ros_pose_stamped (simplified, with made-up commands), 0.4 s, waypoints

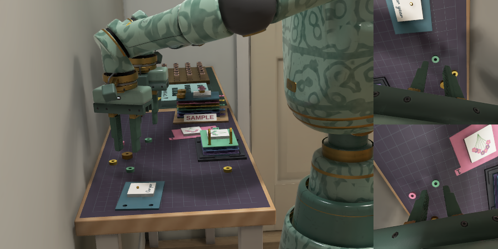R 504 -26 58, 0 0 -100, -97 26 1, 29. L 561 151 59, -1 0 -100, 86 -50 -1, 29. Base. Camera 589 1147 406, -15 -94 -30, -98 17 -5
right_pose: {position: {x: 0.5044, y: -0.0264, z: 0.0584}, orientation: {x: 0.610, y: -0.793, z: -0.003, w: 0.000}}
right_gripper: {position: 0.0287}
left_pose: {position: {x: 0.5606, y: 0.1507, z: 0.0586}, orientation: {x: -0.867, y: -0.498, z: 0.007, w: 0.002}}
left_gripper: {position: 0.0287}
base: {forward: 0.0000, left: 0.0000, turn_left: 0.000}

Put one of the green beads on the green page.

right_pose: {position: {x: 0.5043, y: -0.0264, z: 0.0509}, orientation: {x: 0.609, y: -0.793, z: -0.003, w: -0.001}}
left_pose: {position: {x: 0.5598, y: 0.1499, z: 0.0578}, orientation: {x: -0.868, y: -0.497, z: 0.004, w: 0.002}}
